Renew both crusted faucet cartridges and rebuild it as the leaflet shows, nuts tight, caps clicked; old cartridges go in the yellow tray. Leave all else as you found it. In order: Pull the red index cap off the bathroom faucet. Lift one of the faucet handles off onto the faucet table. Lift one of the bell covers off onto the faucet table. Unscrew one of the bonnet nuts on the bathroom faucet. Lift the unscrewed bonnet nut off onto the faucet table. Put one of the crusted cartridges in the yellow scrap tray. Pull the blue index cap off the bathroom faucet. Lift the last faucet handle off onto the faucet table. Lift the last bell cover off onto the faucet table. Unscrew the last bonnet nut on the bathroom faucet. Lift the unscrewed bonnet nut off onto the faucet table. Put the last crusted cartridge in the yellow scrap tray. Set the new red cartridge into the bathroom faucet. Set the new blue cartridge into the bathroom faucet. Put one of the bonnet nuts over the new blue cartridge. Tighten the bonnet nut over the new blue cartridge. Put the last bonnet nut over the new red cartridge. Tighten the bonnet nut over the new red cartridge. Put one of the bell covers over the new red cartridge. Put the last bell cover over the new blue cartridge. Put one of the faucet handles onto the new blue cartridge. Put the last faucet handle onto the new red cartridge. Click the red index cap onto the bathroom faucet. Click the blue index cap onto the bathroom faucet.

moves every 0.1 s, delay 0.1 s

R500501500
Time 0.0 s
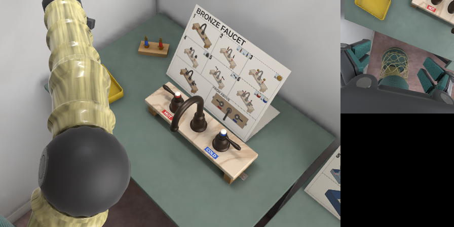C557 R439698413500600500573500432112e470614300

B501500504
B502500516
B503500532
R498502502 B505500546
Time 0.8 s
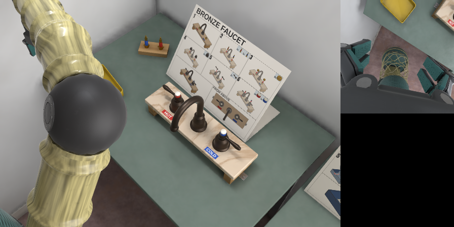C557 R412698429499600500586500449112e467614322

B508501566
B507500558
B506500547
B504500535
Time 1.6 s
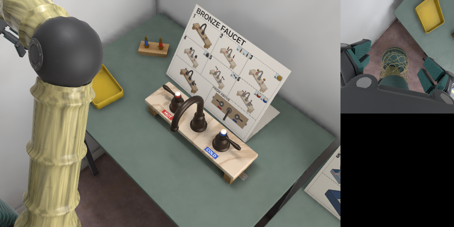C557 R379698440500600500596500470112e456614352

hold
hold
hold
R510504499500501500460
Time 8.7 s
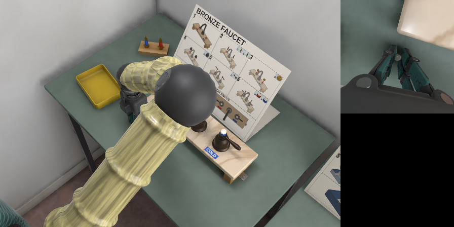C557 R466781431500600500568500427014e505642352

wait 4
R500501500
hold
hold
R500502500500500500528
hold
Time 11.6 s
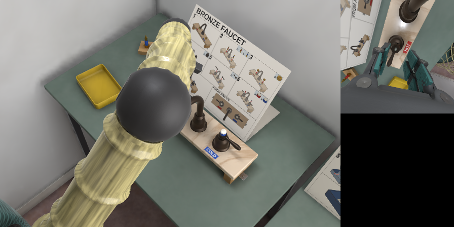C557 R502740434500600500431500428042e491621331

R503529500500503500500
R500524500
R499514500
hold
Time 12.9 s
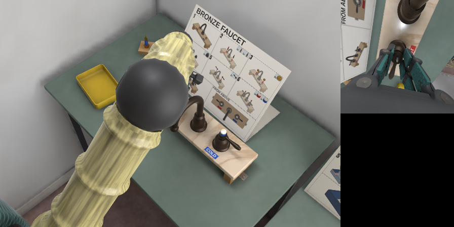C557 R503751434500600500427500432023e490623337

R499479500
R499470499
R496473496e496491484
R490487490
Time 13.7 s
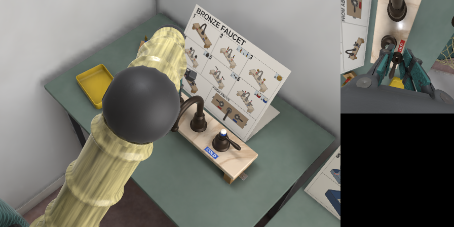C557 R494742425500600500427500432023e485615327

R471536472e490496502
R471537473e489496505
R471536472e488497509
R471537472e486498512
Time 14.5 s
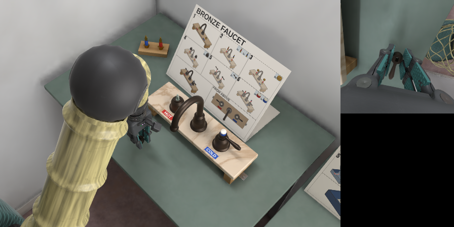C557 R468773401500600500427500432023e471614340

R491521491e493505515
R496515496e498505510
R499508500
R499503500
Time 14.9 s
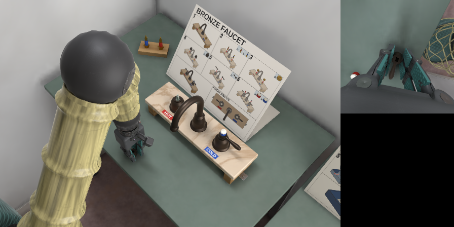C557 R465781398500600500427500432023e469616346

hold
hold
hold
R500502500499500500540
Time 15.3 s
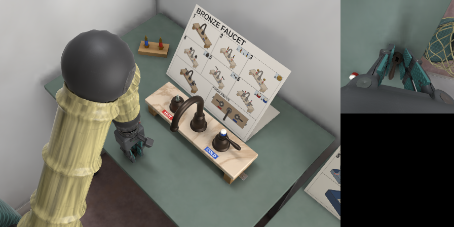C557 R465782398500600500427500432023e469616346

R500502500499500500540
R500501500500500500538
hold
hold
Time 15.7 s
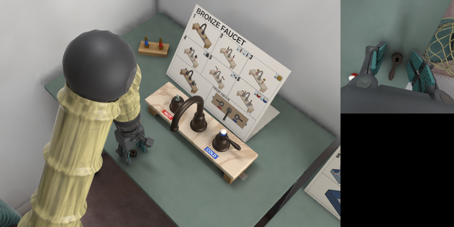C557 R465782398500600499427499432065e470616346

hold
R500496501500499499500
R501488502500498499500
R507478507500491500500
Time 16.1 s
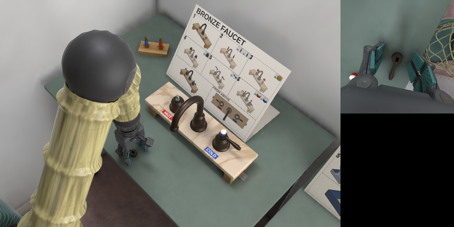C557 R465780398500600499427500431064e469615344

R517471515500481500500e536500462
R524468522500473500500e548507461
R528467526500468500500e549513464
R528466528499466500500e547517469
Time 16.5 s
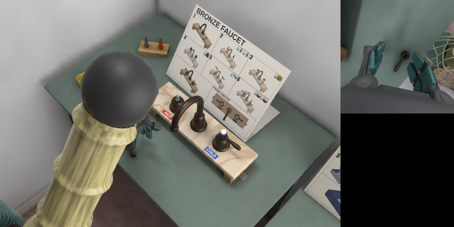C557 R471769404500600500447500415064e482616332

R528466528499466500500e543520474
R529466527500466500500e539521479
R529467528500466500500e535522484
R529469529500465499500e532523492
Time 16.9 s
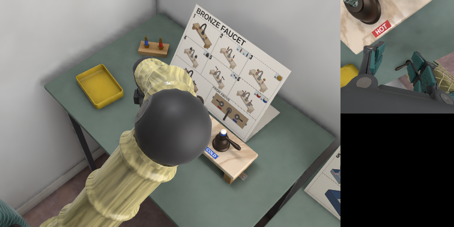C557 R484754416500600500495500400064e501624321

R531473530500463499500e529525498
R531481529500464500500e525525504
R527491526500467500500e520524509
R519506520500476499500e515520512
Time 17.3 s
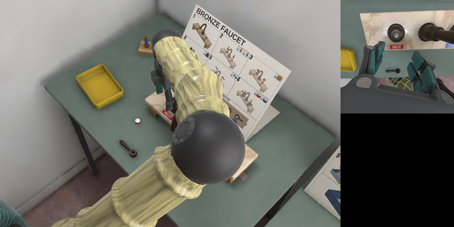C557 R499741429499600500552500415064e516638321

R511522512500486499500
R505534505500494500500
R501540502501498500500
R500536500e504509511
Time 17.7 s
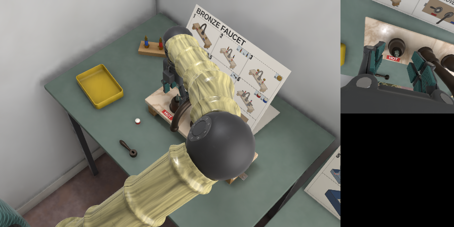C557 R503749434500600499567500426064e519643325

R499524500e504508507
R499513500
R499506499
hold
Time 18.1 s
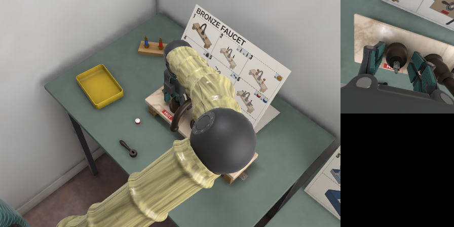C557 R503760434500600500568500427064e520646329

hold
hold
R499500501500500500460
R498500502500500500460
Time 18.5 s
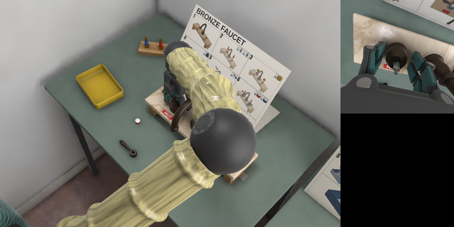C557 R503760434500600500568500427061e520646329

R499501501500500500460
R499500500500500500460
R499493500500500500490
R499484500500500500490
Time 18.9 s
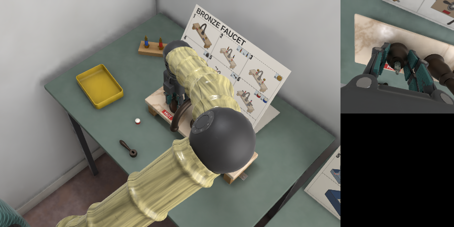C557 R503760434500600500568500426043e520646330

R499470500500500500490e497491488
R499458500e496488485
R500454499e494487485
R499457499e493488486
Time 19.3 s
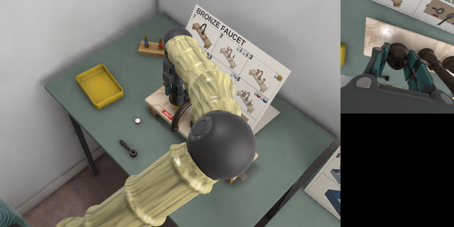C557 R503745434500600500568500426043e519642325

R494472496e494490489
R489488491e496492491
R481505482e498494489
R473518476e499496489
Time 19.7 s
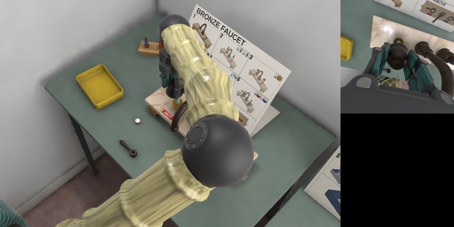C557 R498736430500600500568500426043e517638318

R472531475e500498494
R475541478499500500500e501501501
R479547481e501504508
R481548483e501505511
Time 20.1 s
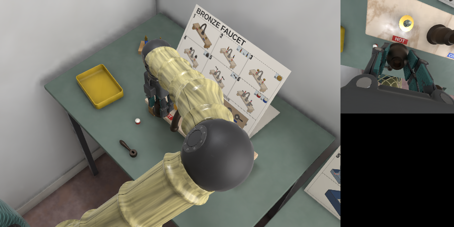C557 R487753420500600499568499427043e516638319

R486549487e501507516
R491550492e501509521
R495543497e502509520
R497532498e501507515
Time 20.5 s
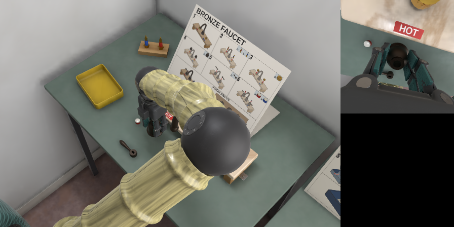C557 R483771416500600499568499427043e517641326

R499519498e501504508
R499511499e500502503
R499505500e500500501
hold
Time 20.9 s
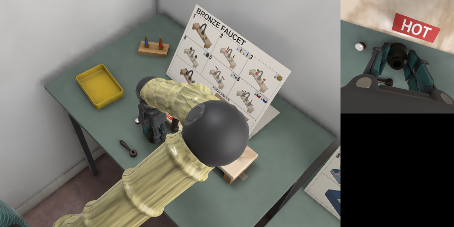C557 R482779416500600499568499426043e517643332

hold
hold
R500502500500500500515
hold
hold
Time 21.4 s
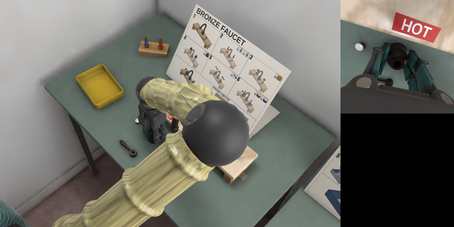C557 R482779416500600499568500426053e517643332

hold
R499499500
R499491500
R500481500500501500500
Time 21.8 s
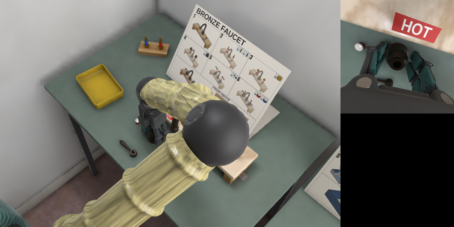C557 R482779416500600499568500426059e517643332

R501467501500505500500e497488479
R502457503500511500500e494484476
R506454507500526500500e485477480
R510456510500539500500e476472486
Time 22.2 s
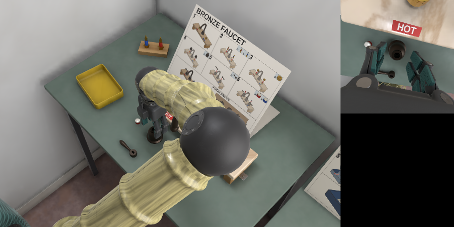C557 R483763417500600500557500418058e513636322

R512458511500545500500e471471490
R512461511500547500500e468471494
R512471512500546500500e468475502
R512484512499544499500e469479509
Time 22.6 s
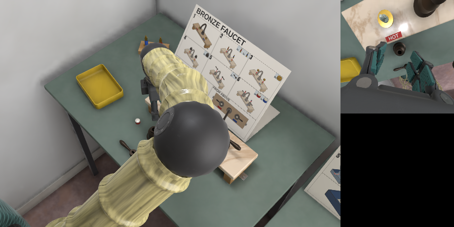C557 R488747421500600500501500400058e504626320

R512495511499545499500e468482515
R512499511500546500500e467484518
R512500512501547500500e466486520
R512501512500547499500e466488521
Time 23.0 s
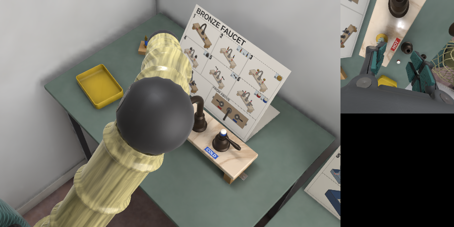C557 R494742426500600499437499422058e490618326

R512501512500547499500e466490523
R512501511500546500500e464491524
R511502510500541500500e453491529
R509504509500535499500e445493535
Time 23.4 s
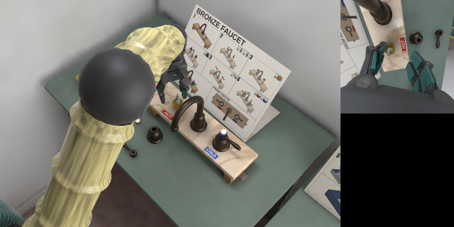C557 R499742431499600499401499483058e476614337

R506512507500525499500e454499533
R504522504501515499500e469505530
R503533501501509499500e477510531
R502537501500505500500e479513532
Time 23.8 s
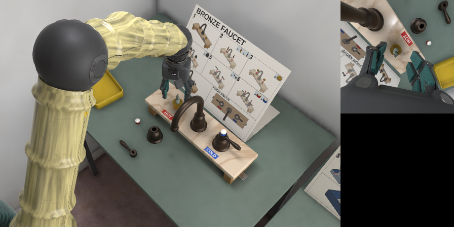C557 R502747434500600499403500523059e458614352

R500529501500502500500e482512527
R499519500e485508518
R500509499
hold
